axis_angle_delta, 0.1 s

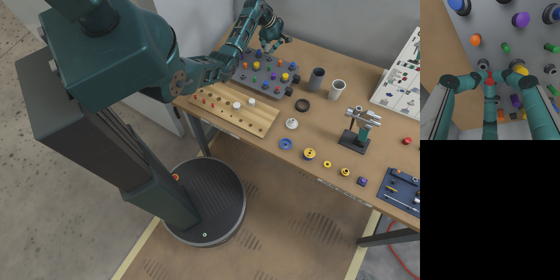R 584 235 85, -1 0 -100, -95 33 1, 8, tips 0 -13 152, 11 6 152, -10 6 152. Base. Camera 44 -425 981, 11 43 -90, 86 -49 -13

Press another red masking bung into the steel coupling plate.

position: 1.4 0.6 -0.1; rotation: 0.45 -0.89 -0.07 0.8; gripper: 0.0; thumb: 0.0 0.7 -0.3; index: -1.0 -0.5 -0.6; middle: 1.0 -0.5 -0.6
base: 0.0 0.0 0.0
